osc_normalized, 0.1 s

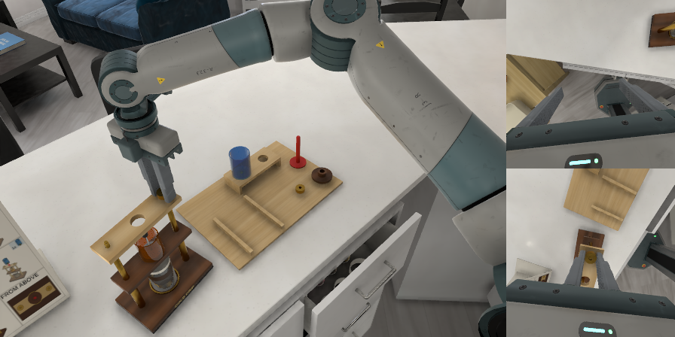R 697 -193 265, 0 0 -100, -100 1 0, 25. L 590 260 276, 0 0 -100, 0 -100 0, 128. Base. Camera 230 130 829, 43 -58 -70, -84 -54 -7

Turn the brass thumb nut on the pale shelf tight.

[0.000, 0.000, 0.000, 0.000, 0.000, 0.000, 0.37, 0.000, 0.000, 0.000, 0.000, 0.000, 0.000, -1.00, 0.000, 0.000, 0.000]
